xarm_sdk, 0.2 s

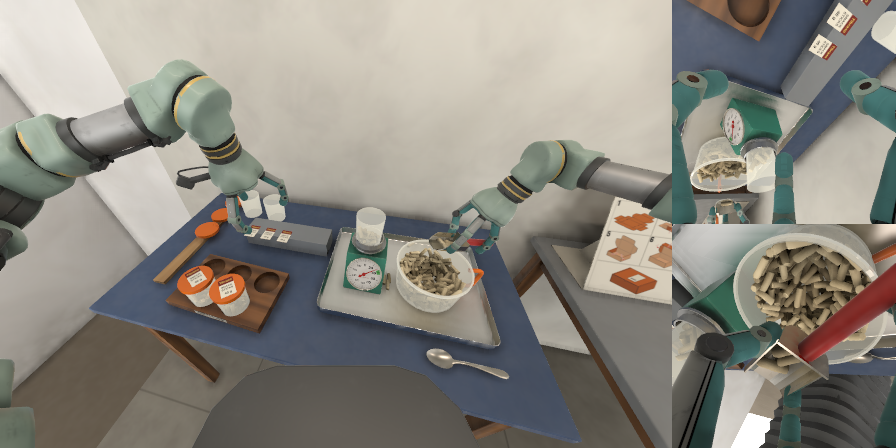R 536 -312 966, 7 43 -90, -94 -27 -20, 89, tips 0 -11 147, 68 41 144, -54 42 145. L 520 176 1070, 27 -8 -96, 67 74 13, 96, tips 0 56 146, 48 -28 147, -49 -28 146. Base. Head 0 40. Camera 111 -1 1368, 76 0 -65, 0 -100 0
right.set_servo_cartesian([536.2, -312.2, 965.6, -167.7, 22.9, -69.3])
right.set_gripper_position(533)
right.move_thumb(0.0, -10.7, 147.1)
right.move_index(68.0, 40.7, 144.2)
right.move_middle(-53.6, 41.7, 145.2)
left.set_servo_cartesian([520.0, 175.9, 1069.7, 172.5, 14.3, 136.0])
left.set_gripper_position(575)
left.move_thumb(0.0, 56.1, 146.4)
left.move_index(48.5, -27.8, 146.7)
left.move_middle(-48.7, -28.0, 146.3)
base.move(0.0, 0.0, 0.0)
head.move(0.0, 40.1)

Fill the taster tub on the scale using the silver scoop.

right.set_servo_cartesian([538.5, -308.0, 971.5, -167.7, 22.9, -69.3])
right.set_gripper_position(447)
right.move_thumb(0.0, 11.7, 133.4)
right.move_index(65.9, 30.9, 146.2)
right.move_middle(-48.4, 20.5, 146.8)
left.set_servo_cartesian([519.7, 175.8, 1069.8, 172.5, 14.3, 136.0])
left.move_thumb(0.0, 55.9, 146.3)
left.move_index(48.8, -28.0, 146.7)
left.move_middle(-49.0, -28.3, 146.3)
head.move(0.1, 40.1)
